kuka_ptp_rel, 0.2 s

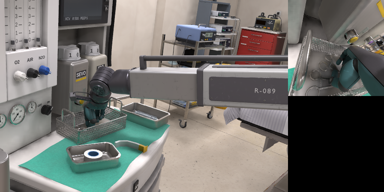R joints 24 80 171 -30 -59 60, 680 -357 7, -1 3 -100, 29 -96 -3, 4, tips 17 31 104, 18 64 105, 6 36 87, -9 32 78, -18 32 70. Torso joints 653. Camera 563 635 463, -6 -95 -30, -99 2 11

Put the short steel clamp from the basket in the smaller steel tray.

PTP_REL {A1 -0.02, A2 -0.40, A3 0.9, A4 -0.13, A5 0.33, A6 0.26}
GRIP(4.5)
